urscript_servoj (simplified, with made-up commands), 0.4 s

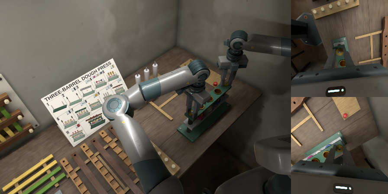R joints 114 39 -105 95 -71 89 68, 626 -235 179, -1 0 -100, -25 -97 0, 29. L joints 97 18 -77 108 -78 102 -159, 508 9 179, 0 0 -100, 94 33 0, 29. Torso joints 583. Base. Camera -39 345 997, 65 -14 -75, -28 -96 -6
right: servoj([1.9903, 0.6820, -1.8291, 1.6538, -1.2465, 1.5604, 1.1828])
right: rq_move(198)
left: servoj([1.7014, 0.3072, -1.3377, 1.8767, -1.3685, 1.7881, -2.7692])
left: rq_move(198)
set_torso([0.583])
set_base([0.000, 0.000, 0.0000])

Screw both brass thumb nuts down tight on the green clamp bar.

right: servoj([1.9923, 0.6791, -1.8320, 1.6556, -1.2513, 1.5601, 1.1951])
right: rq_move(164)
left: servoj([1.6994, 0.3057, -1.3376, 1.8765, -1.3695, 1.7889, -2.7855])
left: rq_move(148)
